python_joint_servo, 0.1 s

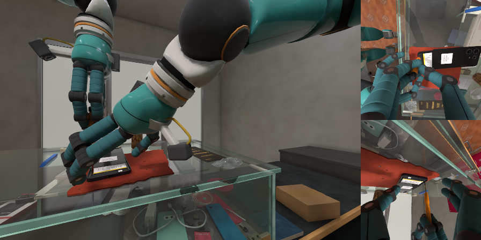R joints 115 59 -100 134 47 -48 -6, 429 -8 46, 56 46 -69, -63 77 0, 85, tips 0 -51 145, 12 51 147, -12 51 147. L joints 119 41 -87 83 -64 89 65, 462 29 110, -1 1 -100, 100 -1 -1, 0, tips 0 3 144, 12 -6 145, -12 -4 145. Torso joints 484. Base. Head -22 0. Camera 191 -34 113, 92 -38 0, -38 -92 0
right.servo_j([2.002, 1.033, -1.740, 2.344, 0.825, -0.830, -0.098])
right.gripper.move(0.085)
right.move_thumb(0.000, -0.051, 0.145)
right.move_index(0.012, 0.051, 0.147)
right.move_middle(-0.012, 0.051, 0.147)
left.servo_j([2.080, 0.712, -1.519, 1.452, -1.114, 1.548, 1.129])
left.gripper.move(0.000)
left.move_thumb(0.000, 0.003, 0.144)
left.move_index(0.012, -0.006, 0.145)
left.move_middle(-0.012, -0.004, 0.145)
torso.move(0.484)
base.move(0.000, 0.000, 0.000)
head.move(-0.391, 0.000)

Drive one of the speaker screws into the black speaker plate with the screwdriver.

right.servo_j([2.004, 1.034, -1.739, 2.346, 0.826, -0.831, -0.098])
right.move_thumb(0.000, -0.052, 0.146)
left.servo_j([2.123, 0.722, -1.584, 1.456, -1.065, 1.510, 1.568])
left.move_thumb(0.000, 0.000, 0.142)
left.move_index(0.012, -0.003, 0.144)
left.move_middle(-0.012, -0.004, 0.144)
